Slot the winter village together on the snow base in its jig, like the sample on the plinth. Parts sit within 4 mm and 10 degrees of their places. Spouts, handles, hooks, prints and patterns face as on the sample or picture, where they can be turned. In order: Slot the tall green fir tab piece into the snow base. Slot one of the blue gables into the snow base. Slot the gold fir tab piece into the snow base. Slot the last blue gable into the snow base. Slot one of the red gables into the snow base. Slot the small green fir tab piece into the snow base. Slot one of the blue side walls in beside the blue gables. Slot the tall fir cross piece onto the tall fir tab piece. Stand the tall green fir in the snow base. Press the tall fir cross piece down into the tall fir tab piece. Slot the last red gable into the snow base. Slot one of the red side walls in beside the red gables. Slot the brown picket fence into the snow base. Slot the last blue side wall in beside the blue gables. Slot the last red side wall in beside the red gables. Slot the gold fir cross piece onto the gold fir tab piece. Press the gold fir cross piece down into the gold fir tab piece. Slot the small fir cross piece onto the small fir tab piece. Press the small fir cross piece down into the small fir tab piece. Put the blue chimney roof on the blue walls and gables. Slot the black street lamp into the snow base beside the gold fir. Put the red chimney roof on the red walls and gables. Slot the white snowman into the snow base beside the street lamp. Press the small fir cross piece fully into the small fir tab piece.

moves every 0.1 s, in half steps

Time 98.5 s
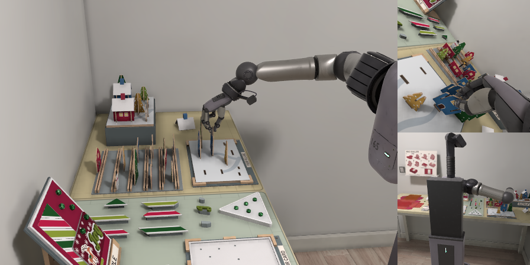C526 R513630527496600501401496485000t513533604i520545605m505544605r492536548e611577525

hold
hold
hold
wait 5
R502502497t501511496i499497499m499493496r500501499
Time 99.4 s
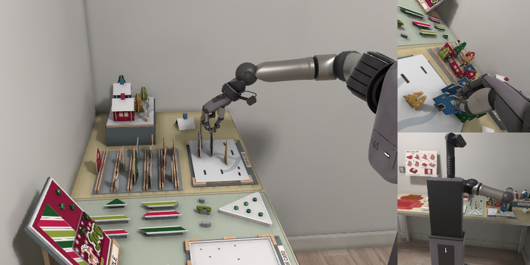C526 R513630527496600501401497484000t513533604i520545605m505544605r492536548e611577525

R502504497
R502506497
R502506497i499496499m500494497
hold
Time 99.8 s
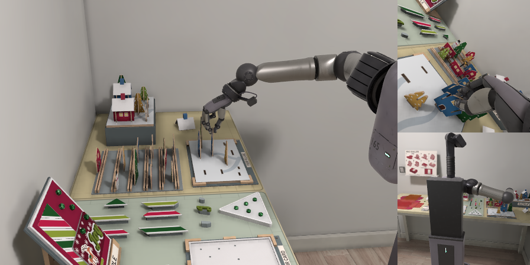C526 R514630527496600501401496484000t513533604i520545605m504543605r492537547e611577525

hold
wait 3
R498498499
R497494498
hold
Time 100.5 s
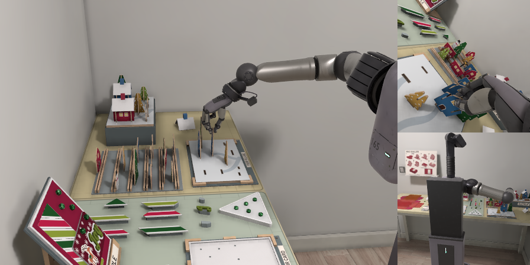C526 R514630527496600501401497484000t513533604i520545605m505544605r492537547e611577525

hold
hold
hold
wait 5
Rt500510496i499495498m500495498
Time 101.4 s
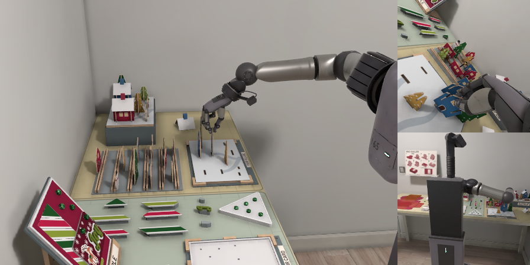C526 R514630527496600501401497484000t513533604i520546605m505544605r492537547e611577525

hold
hold
R501498498494490501500
R502500501489484502500
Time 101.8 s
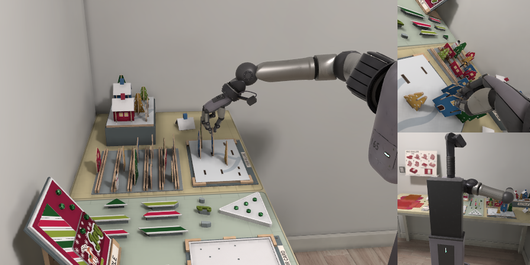C526 R514630527496600501401496484000t513533604i520545605m505544605r492537547e611577525

R502500501488484503500
hold
hold
R500498497
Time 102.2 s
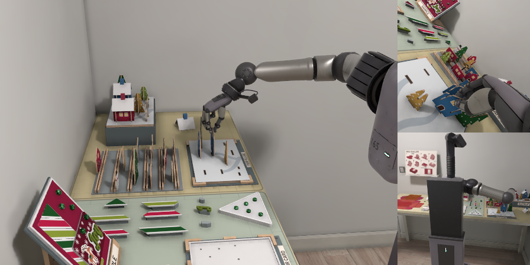C526 R514630527495600495403494477000t513533604i520545605m505544605r492537547e610578525

hold
hold
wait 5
R500500497505504504500
R500498497508506506500
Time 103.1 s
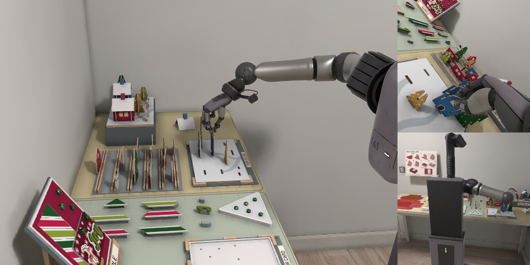C526 R514630527495600495403494477000t513533604i520545605m505544605r492537547e611578525

hold
R500498497505504504500
hold
hold
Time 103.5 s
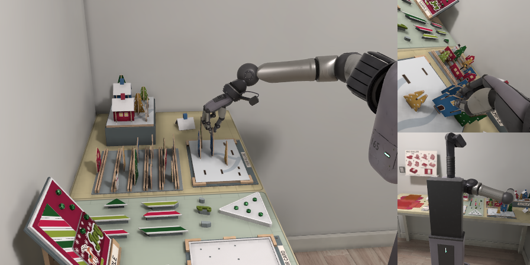C526 R514630527492600499402492480000t513533604i520545605m505544605r492537547e612578524

hold
R501498498
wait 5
R500502497500502500500
R501504498500504500500
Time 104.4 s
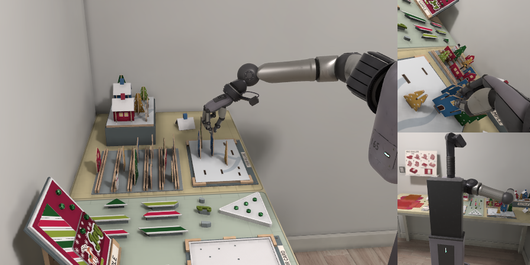C526 R514630527492600499402492480000t513533604i520545605m505544605r492537547e612578524

R501506498
hold
R500504497
hold
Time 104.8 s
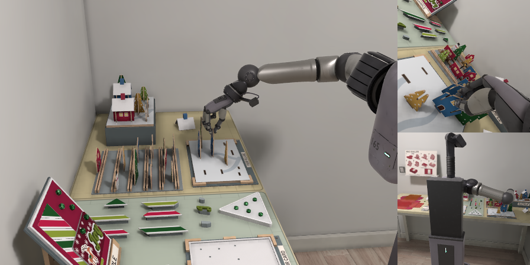C526 R514631527492600499402492481000t513533604i520545605m505544605r492537547e612578524

hold
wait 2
R500504497t500515494i499493498m500491495r500499500
R498508499t500518493i499492497
R498510499m499490495
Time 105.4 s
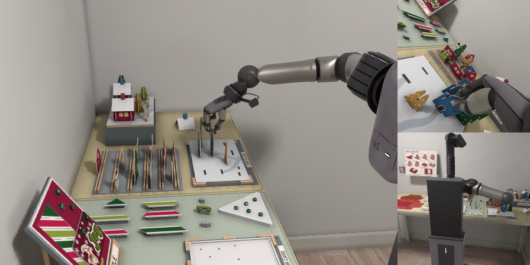C526 R514631527492600499402492481000t513534604i520544605m507543605r492536547e612578524

R498512499t500518492m497490494
R498514499i498493497
R498512499
Rt502518492m502491495
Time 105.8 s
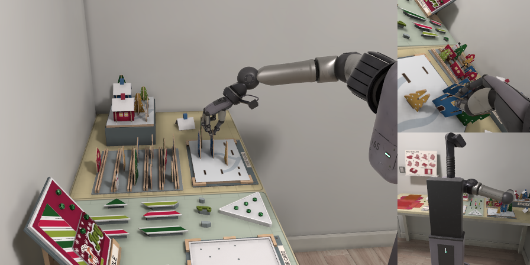C526 R514632527492600499402492481000t512534604i520544605m502543605r492536547e612578524

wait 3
R501508496
hold
hold
R501504496t500509497i499497499m498495498
R501500496t501500500i500499500m500499500
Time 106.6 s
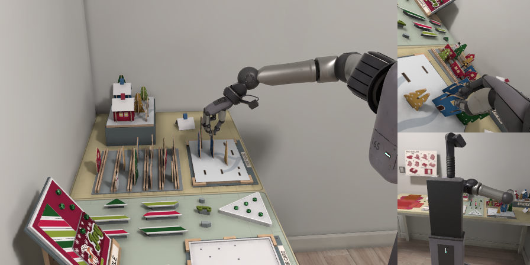C526 R514632527492600499402491481000t513534604i521544605m507544605r492536547e612578524

Rt500498500i500501500m500501500
R500498497t500498500i500503500m501503500
R500488497t500497500i500504500m501504500
R498470496t500494500i500507500m501509500r500499502
